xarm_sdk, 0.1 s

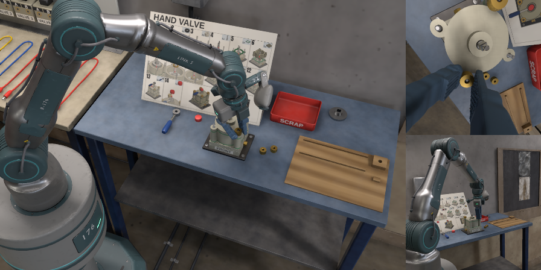R 523 340 110, 14 15 -98, 65 73 21, 19. Base. Camera 730 -507 1055, -24 62 -75, 94 35 -1
arm.set_servo_cartesian([523.3, 339.7, 109.7, 168.1, 0.0, 138.5])
arm.set_gripper_position(181)
base.move(0.0, 0.0, 0.0)

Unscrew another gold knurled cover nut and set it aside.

arm.set_servo_cartesian([520.1, 343.0, 109.2, 168.1, -0.3, 161.8])
arm.set_gripper_position(0)
base.move(-0.1, 0.0, 0.0)
